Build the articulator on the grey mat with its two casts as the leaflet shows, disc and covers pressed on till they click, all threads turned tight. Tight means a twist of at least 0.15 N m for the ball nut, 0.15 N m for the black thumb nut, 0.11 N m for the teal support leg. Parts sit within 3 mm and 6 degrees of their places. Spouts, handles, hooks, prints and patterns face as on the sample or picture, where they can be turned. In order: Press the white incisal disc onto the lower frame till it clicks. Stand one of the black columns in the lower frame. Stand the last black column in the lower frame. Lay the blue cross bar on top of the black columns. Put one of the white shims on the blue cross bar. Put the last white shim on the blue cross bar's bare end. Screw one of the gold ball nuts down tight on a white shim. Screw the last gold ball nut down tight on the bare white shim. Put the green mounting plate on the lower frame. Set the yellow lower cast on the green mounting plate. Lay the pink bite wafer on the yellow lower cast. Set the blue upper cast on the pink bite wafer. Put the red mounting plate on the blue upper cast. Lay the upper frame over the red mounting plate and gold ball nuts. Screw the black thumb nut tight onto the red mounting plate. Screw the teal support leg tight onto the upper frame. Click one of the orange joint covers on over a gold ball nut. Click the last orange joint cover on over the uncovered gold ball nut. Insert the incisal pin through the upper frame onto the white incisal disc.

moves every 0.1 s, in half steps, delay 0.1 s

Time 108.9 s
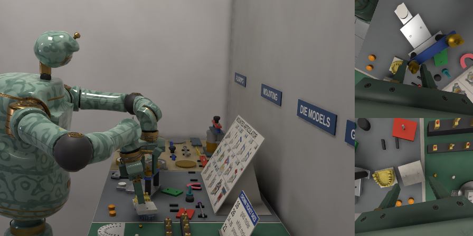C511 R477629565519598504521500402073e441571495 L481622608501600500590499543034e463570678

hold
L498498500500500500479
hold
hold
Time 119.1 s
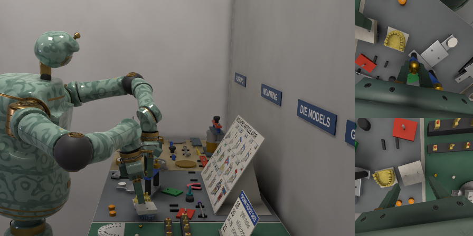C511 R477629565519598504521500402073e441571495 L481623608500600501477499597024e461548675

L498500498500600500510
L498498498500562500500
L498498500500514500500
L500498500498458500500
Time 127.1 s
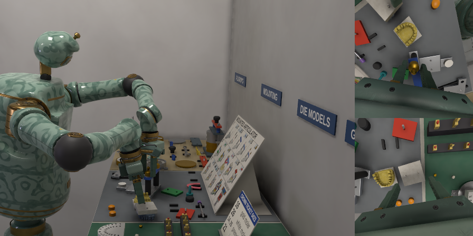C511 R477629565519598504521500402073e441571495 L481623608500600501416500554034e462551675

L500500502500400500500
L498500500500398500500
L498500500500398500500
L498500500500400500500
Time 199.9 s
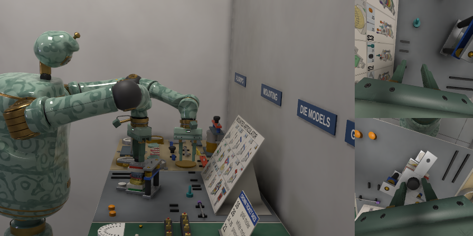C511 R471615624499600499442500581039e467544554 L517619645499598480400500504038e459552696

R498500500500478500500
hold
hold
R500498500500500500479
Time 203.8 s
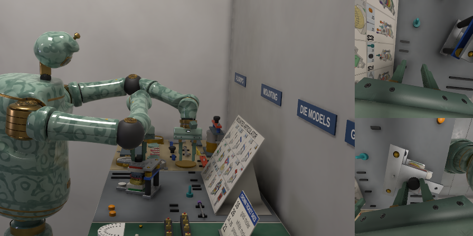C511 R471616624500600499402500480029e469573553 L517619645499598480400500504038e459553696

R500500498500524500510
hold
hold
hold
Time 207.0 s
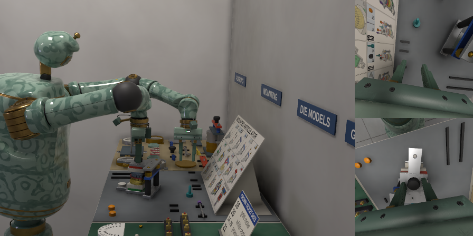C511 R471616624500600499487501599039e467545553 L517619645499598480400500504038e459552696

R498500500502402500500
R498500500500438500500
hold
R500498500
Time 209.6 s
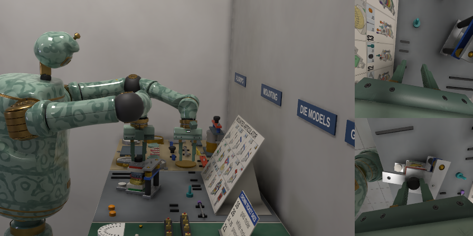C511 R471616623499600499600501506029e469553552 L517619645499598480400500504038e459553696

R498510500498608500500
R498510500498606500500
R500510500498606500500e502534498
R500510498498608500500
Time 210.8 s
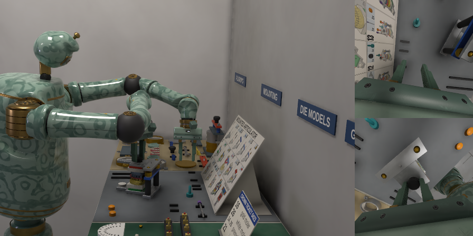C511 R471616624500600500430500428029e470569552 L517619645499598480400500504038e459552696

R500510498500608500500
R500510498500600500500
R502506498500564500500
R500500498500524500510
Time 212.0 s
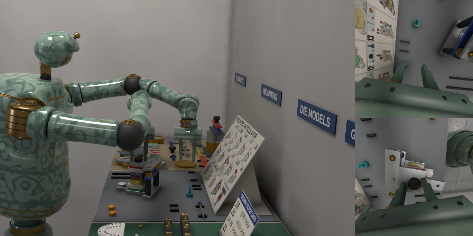C511 R471616624500600499403500476039e469573553 L517619645499598480400500504038e459552696

R498498500502394500500
R498498500502394500500e500478496
R498500498500396500500
R498500500500394500500
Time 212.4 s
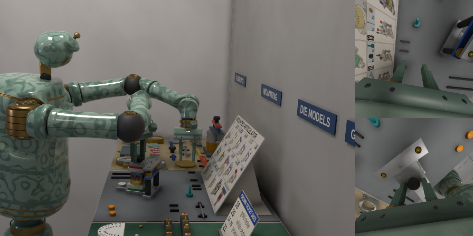C511 R471616624500600499450499414039e470567552 L517619645499598480400500504038e459552696

R498500500502394500500
R500498500502394500500
R500498498502396500500
R498498498502394500500
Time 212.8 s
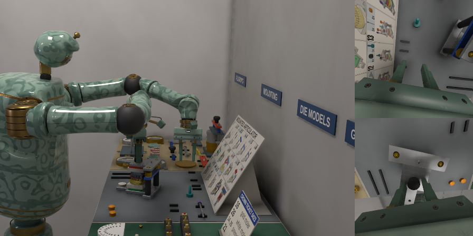C511 R471616623500600499527499404039e469561551 L517619645499598480400500504038e459552696

R498498500500394500500
R500498500500394500500
R500500500502396500500e498484498
R500500500502396500500
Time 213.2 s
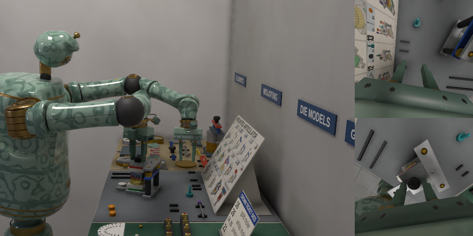C511 R471616623500600499588500453039e469555552 L517619645499598480400500504038e459552696

R500498500500394500500
R500498500500394500500
R500498500502396500500
R500500500502394500500
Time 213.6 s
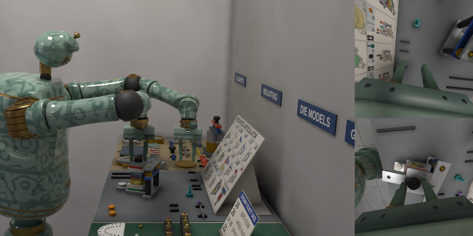C511 R471616623500600499595501530039e468551552 L517619645499598480400500504038e459552696

R500500500502394500500
R498498502500394500500
R498498502500394500500
R500498502500396500500e498492500
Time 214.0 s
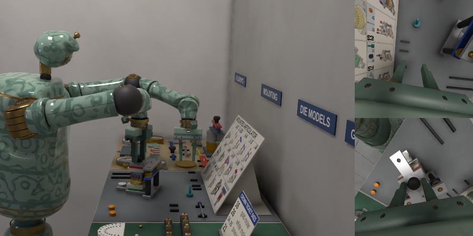C511 R471616623500600499545501589039e468547553 L517619645499598480400500504038e459552696

R500500500502394500500
R498500500502394500500
R498500500500394500500
R498498502500402498500
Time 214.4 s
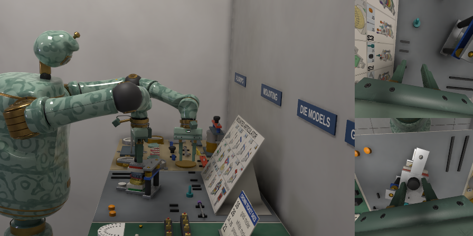C511 R471616624499600500467500594039e467545553 L517619645499598480400500504038e459552696

R498498502500440500500
R498500500500480500500
hold
R500498500500500500500
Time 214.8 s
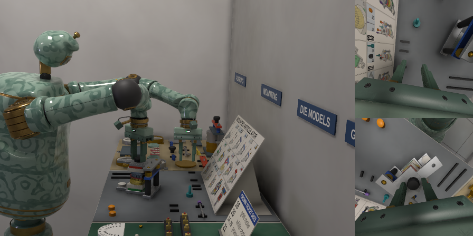C511 R471616624500600499428500569039e467543554 L517619645499598480400500504038e459552696

hold
hold
R498500500500500500479
hold
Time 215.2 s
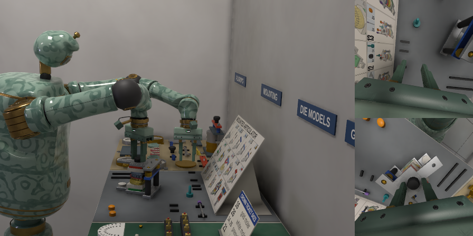C511 R471616624500600500428500569039e467543554 L517619645499598480400500504038e459552696

hold
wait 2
R498504498
R498508498500508500500
R500510498498544500500
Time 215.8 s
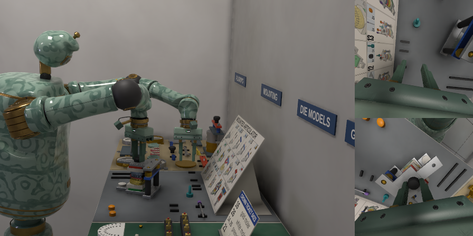C511 R471616624500600500428500569029e467543554 L517619645499598480400500504038e459552696

R500510498498584500500
R500510498498604500500
R500510498500608500500
R500510498500608500500
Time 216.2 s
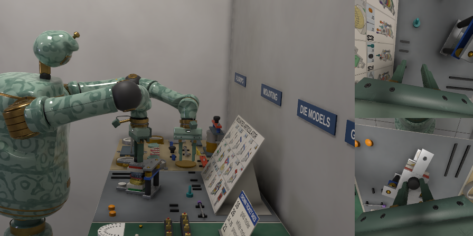C511 R471616624500600500472500596029e467545553 L517619645499598480400500504038e459552696

R498510498498606500500e506524498
R498510498498606500500e506526494
R498510498500606500500
R498510498500608500500
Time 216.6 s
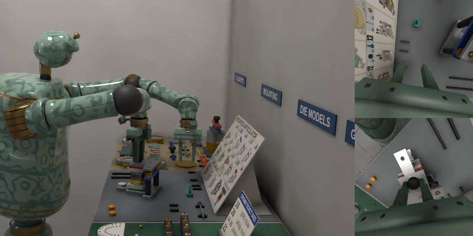C511 R471616623500600499549501587029e468548553 L517620645499598480400500504038e459553696

R498510500500608500500
R498510500500608500500
R500510500500606500500
R500510500500606500500
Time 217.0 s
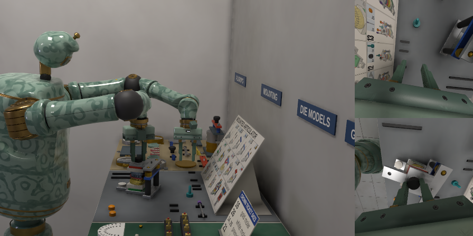C511 R471616623500600499597500525029e469551552 L517619645499598480400500504038e459552696

R500510500500608500500e504532496
R500510500500608500500e504534498
R500510500498608500500e504534500
R500510500498608500500
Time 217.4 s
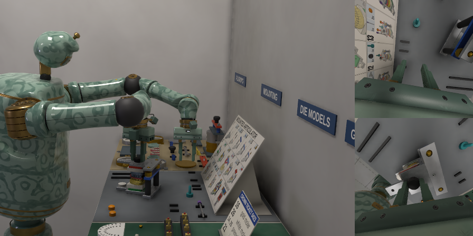C511 R471616623499600500586501448029e469556551 L517619645499598480400500504038e459552696

R500510500498608498500
R500510500498606498500
R500510500498606500500
R500510500500608500500
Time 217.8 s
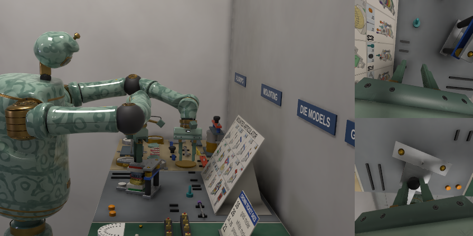C511 R470616624500600499523500403029e470562551 L517619645499598480400500504038e459553696

R500510500500608500500
R502510500500608500500
R502510498500608500500e498540504
R502510498500606500500e496544504
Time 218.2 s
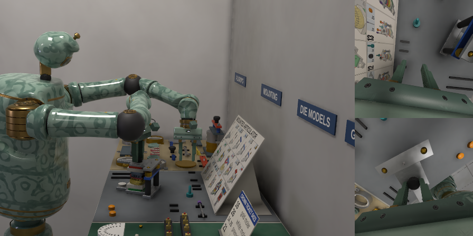C511 R470616624500600500446500416029e470567552 L517619645499598480400500504038e459553696

R502510498500606500500
R502510498500608500500
R502508498498602500500
R500504498498564500500
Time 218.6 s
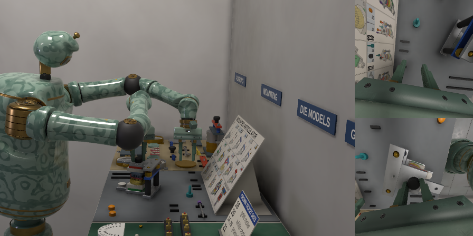C511 R471616624500600500402500480029e469574553 L517619645499598480400500504038e459552696

R500500498500524500510
hold
hold
hold
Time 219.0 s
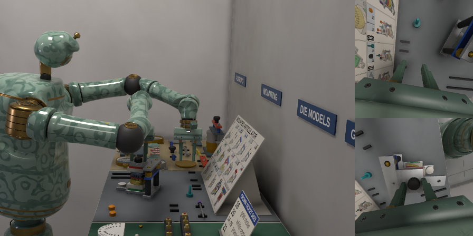C511 R471616624499600500400499508039e469576553 L517619645499598480400500504038e459552696

R498498500500492500500
R498498500500456500500
R498498500500416500500
R498500500502396500500
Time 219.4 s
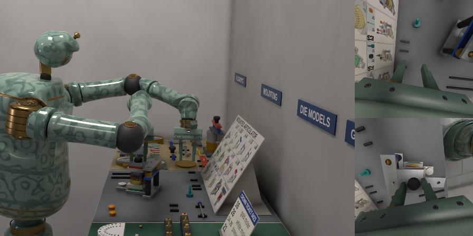C511 R471616624500600499400499494039e469575553 L517619645499598480400500504038e459552696

R498500500502394500500
R498498498500394500500
R498498500500394498500
R498500500502394500500e500480496
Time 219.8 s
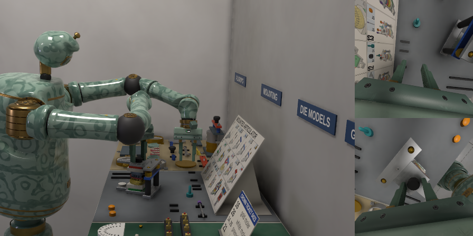C511 R471616624500600499434499425039e470568552 L517619645499598480400500504038e459552696

R498500498502394500500
R500498498502394500500
R500498500500396500500
R498498500500394500500
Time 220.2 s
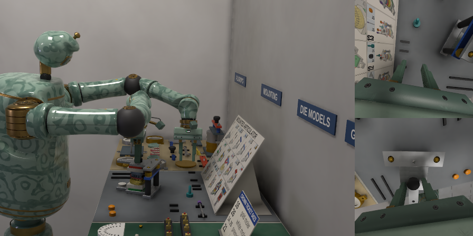C511 R471616623500600500508500400039e470562551 L517619645499598480400500504038e459552696

R498498500502394500500
R500500498502396500500
R500500498500394500500
R500498500500394500500
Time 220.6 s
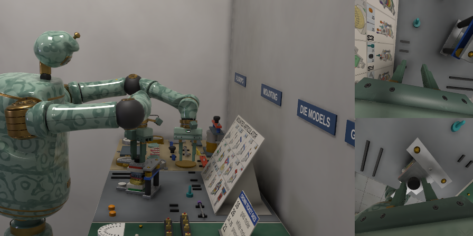C511 R471616623500600500577500436039e469557551 L517619645499598480400500504038e459552696

R500498502502394500500
R500498500502394500500e498486498
R500500500500394500500
R500500500500394500500
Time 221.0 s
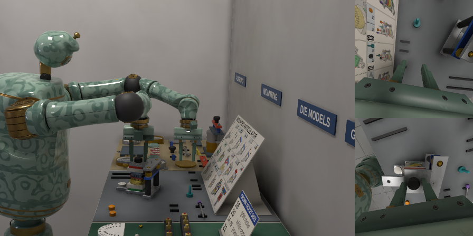C511 R471616623500600500599500511039e469552552 L517619645499598480400500504038e459552696

R500498502502394500500
R498498500502394500500
R498498500500402500500
R500500500500438500500
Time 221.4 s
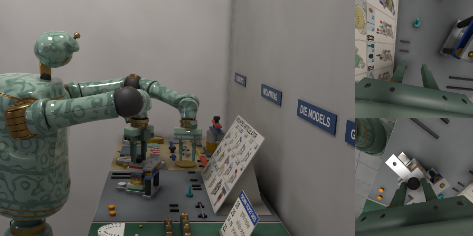C511 R471616623500600500561500579039e468548552 L517619645499598480400500504038e459552696

hold
hold
R498498500
R498498500500500500479
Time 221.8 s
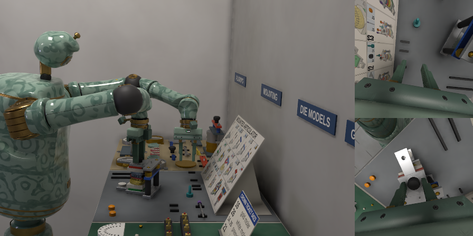C511 R471616623500600499537501593039e468547553 L517619645499598480400500504038e459552696

hold
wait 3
R498506500
R498512500500508500500
R498514500500544500500
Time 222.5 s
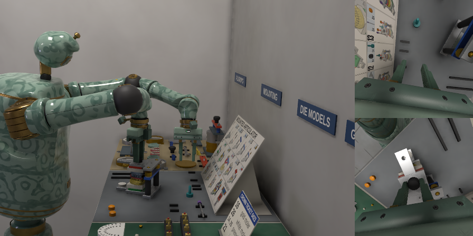C511 R471616623500600499537501593029e468547553 L517619645499598480400500504038e459552696

R500514500500582500500
R500514498500600500500e506530496
R498514498500606500500
R498514498500606500500
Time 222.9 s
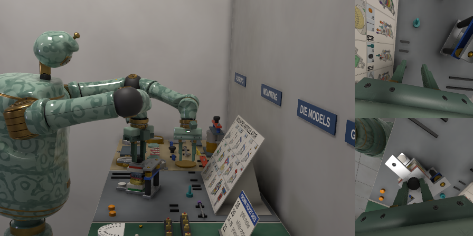C511 R471616623500600499578501563029e468550552 L517619645499598480400500504038e459553696

R498514500500606500500
R498514500498606500500
R498514500498606500500
R498514498500606500500
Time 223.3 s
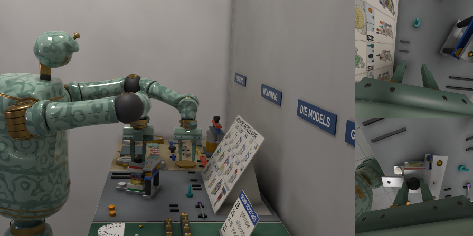C511 R471616623500600499599500489029e469553552 L517619645499598480400500504038e459553696

R498514498500606500500e504540498
R498514500500606500500e504540500
R498514500498600500500
R498514500498574502500
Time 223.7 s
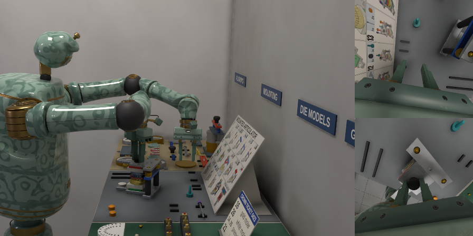C511 R471616623500600500562500422029e469559551 L517619645499598480400500504038e459553696

R498514498500546502500
R498514498500532500500
R498514500500528500500
R498514500498530502500
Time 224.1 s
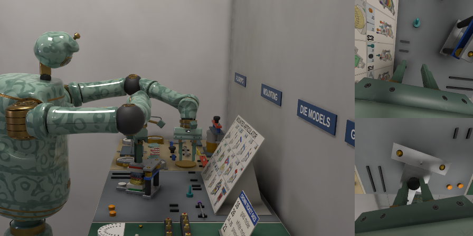C511 R471616624500600500525500403029e470562551 L517619645499598480400500504038e459553696

R498514500500530502500
R498514500500528500500
R498514500500528500500
R498514500500528502500
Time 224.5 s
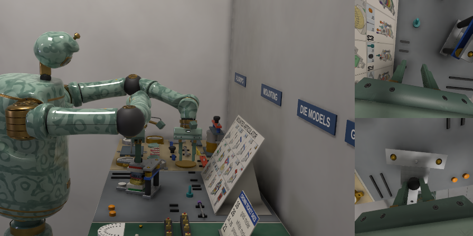C511 R471616624500600500504500400029e470563551 L517619645499598480400500504038e459553696

R498514498500530502500
R498514498500530502500
R498514500500530502500
R498514500500530502500
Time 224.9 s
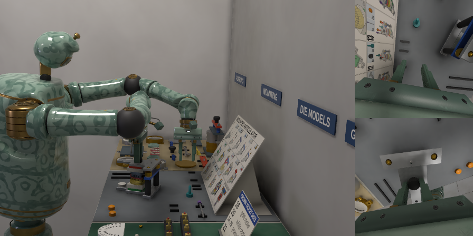C511 R471616624500600500483500402029e470564551 L517619645499598480400500504038e459553696

R498514500498528500500
R500514498498522500500
R500514498500514502500
R500500500500498500500
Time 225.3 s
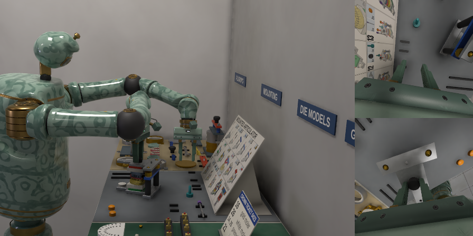C511 R471616624500600499465500407029e470566552 L517619645499598480400500504038e459553696

hold
hold
hold
hold
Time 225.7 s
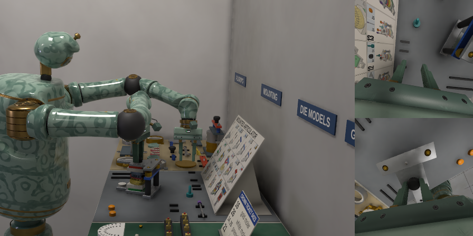C511 R471616624500600500465500406028e470566552 L517619645499598480400500504038e459553696

R500500500500504500500
R500500500500506500500
R500500500500506498500
R500500500500504498510
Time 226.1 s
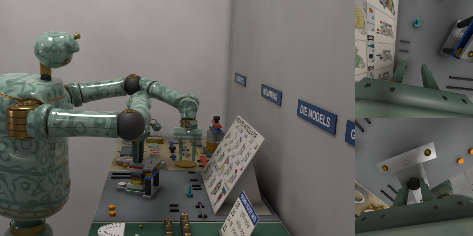C511 R471616624500600500463500407028e470566552 L517619645499598480400500504038e459553696

hold
hold
hold
R498496500 L498500496
R498482496 L501504480
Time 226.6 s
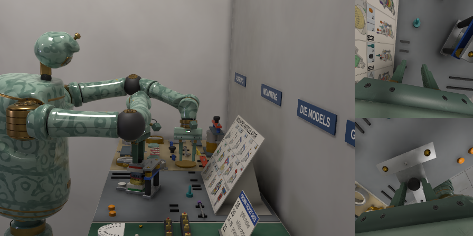C511 R471616624501600500462500408038e470566552 L517619645499598480400500504038e459553696

R494470490 L501508458
R483468463 L502516432
R474476435500504500500 L505522410
R469498419 L507522400
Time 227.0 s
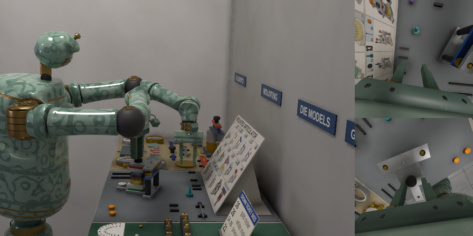C511 R469611620501600500462500408038e470563548 L518622636499598480400500504038e461555689

R467522415498504500500 L505520404
R469544419498504502500 L502516428
R470560425498504502497 L502510454498502498500
R472564429500504500497 L501506476
